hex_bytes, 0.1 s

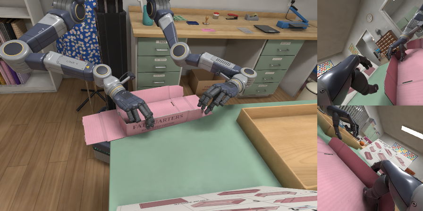R -15 477 464, 41 83 -39, 61 -56 -56, 46, tips 14 19 124, 23 80 126, 6 78 125, -10 41 65, -21 39 58. L 202 418 505, -56 67 -49, 50 74 44, 57, tips 15 -11 124, 24 -83 125, 7 -83 125, -10 -40 66, -22 -39 59. Base. Camera 1310, 5 64 77, 100 -8 0

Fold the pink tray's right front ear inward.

800800800800800800BD07F778480C80B85F80880084680D80080880C7FE80080E7FE808803800800800676800800800800800800800800800800800800800800800800800800
